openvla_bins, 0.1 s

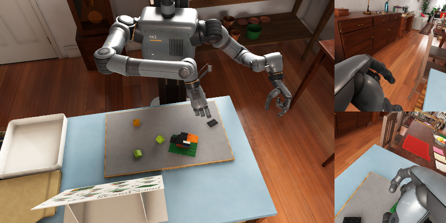R 169 -3 1079, 29 50 81, 14 82 -56, 23, tips 17 19 107, 27 75 109, 6 44 75, -13 40 67. L 480 -5 1069, -37 89 27, -80 -46 38, 26, tips 17 -17 123, 26 -76 125, 6 -44 75, -13 -40 67. Base. Camera 1029, -3 -60 -80

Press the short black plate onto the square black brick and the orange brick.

135 132 142 125 120 124 68 128 128 128 128 128 128 128 128 128 128 128 128 128 128 128 128 128 128 69 128 128 128 128 128 128 128 128 128 128 128 128 128 128 128
